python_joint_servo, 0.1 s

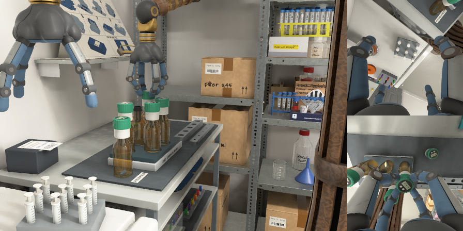R joints 33 77 -116 103 70 -69 -160, 592 -82 225, 0 0 -100, -54 -84 0, 43, tips 0 -32 178, 31 0 178, 0 31 178, -32 0 178. L joints 94 58 -102 122 57 -97 118, 476 451 291, 0 0 -100, -1 -100 0, 195, tips 0 110 179, 110 0 179, 0 -110 179, -110 0 179. Torso joints 673. Base. Camera -71 910 398, 48 -85 -22, -87 -49 1
right.servo_j([0.575, 1.340, -2.016, 1.796, 1.225, -1.207, -2.800])
right.gripper.move(0.043)
right.move_thumb(0.000, -0.032, 0.178)
right.move_index(0.031, 0.000, 0.178)
right.move_middle(0.000, 0.031, 0.178)
right.move_ring(-0.032, 0.000, 0.178)
left.servo_j([1.645, 1.009, -1.780, 2.122, 0.986, -1.699, 2.059])
left.gripper.move(0.195)
left.move_thumb(0.000, 0.110, 0.179)
left.move_index(0.110, 0.000, 0.179)
left.move_middle(0.000, -0.110, 0.179)
left.move_ring(-0.110, 0.000, 0.179)
torso.move(0.673)
base.move(0.000, 0.000, 0.000)

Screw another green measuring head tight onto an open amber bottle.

right.servo_j([0.584, 1.301, -2.007, 1.779, 1.197, -1.222, -2.633])
right.gripper.move(0.029)
right.move_thumb(0.000, -0.012, 0.168)
right.move_index(0.005, 0.000, 0.164)
right.move_middle(0.000, 0.003, 0.163)
right.move_ring(-0.006, -0.001, 0.164)
